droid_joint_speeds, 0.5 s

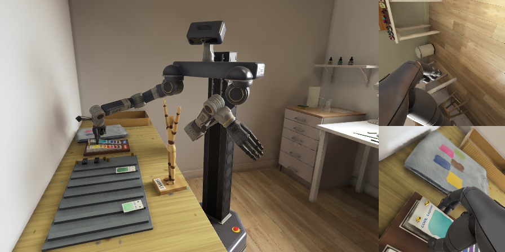R joints 79 68 -92 75 34 -100 117, 369 -595 46, 0 -3 -100, -51 -86 3, 51, tips 15 13 125, 24 79 126, 6 80 125, -10 41 61, -21 40 56. L joints -69 45 81 135 -95 -93 -35, 199 341 186, -70 29 -65, -58 -76 29, 96, tips 15 12 123, 21 -106 124, 4 -106 125, -13 -107 122, -28 -104 102. Torso joints 515. Base. Camera 1054 718 533, -74 -61 -27, -64 77 1

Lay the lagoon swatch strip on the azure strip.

[-0.01, -0.02, -0.01, -0.02, -0.02, 0.02, 0.01, 0.47, -0.001, -0.008, 0.001, -0.001, 0.006, 0.000, 0.000, 0.005, 0.000, 0.000, 0.000, 0.000, 0.000, 0.000, 0.000, 0.00, 0.00, 0.00, 0.00, 0.00, 0.00, 0.00, 0.00, 0.000, 0.000, 0.000, 0.000, 0.000, 0.000, 0.000, 0.000, 0.000, 0.000, 0.000, 0.000, 0.000, 0.000, 0.000, 0.000, 0.000, 0.000, 0.000]
